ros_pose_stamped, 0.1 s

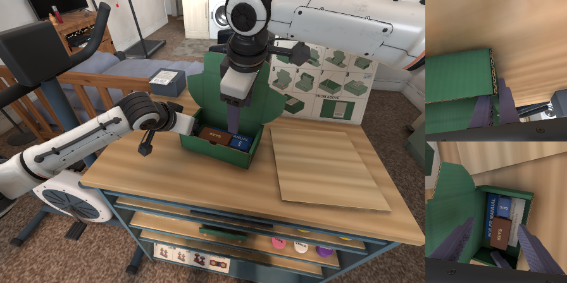R 556 -27 142, 33 -3 -94, -88 34 -32, 80. L 629 115 31, 68 -25 -69, 34 94 0, 9. Base. Head 5 44. Camera 151 7 431, 72 6 -69, 9 -100 0
right_pose: {position: {x: 0.5558, y: -0.0267, z: 0.1416}, orientation: {x: -0.563, y: 0.810, z: -0.107, w: 0.127}}
right_gripper: {position: 0.0799}
left_pose: {position: {x: 0.6293, y: 0.1152, z: 0.0305}, orientation: {x: 0.158, y: 0.907, z: -0.068, w: 0.385}}
left_gripper: {position: 0.0092}
base: {forward: 0.0000, left: 0.0000, turn_left: 0.000}
head: {pan: 0.089, tilt: 0.766}

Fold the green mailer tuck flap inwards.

right_pose: {position: {x: 0.5682, y: -0.0244, z: 0.1888}, orientation: {x: -0.552, y: 0.798, z: -0.184, w: 0.156}}
left_pose: {position: {x: 0.6297, y: 0.1159, z: 0.0281}, orientation: {x: 0.157, y: 0.908, z: -0.067, w: 0.383}}
left_gripper: {position: 0.0078}
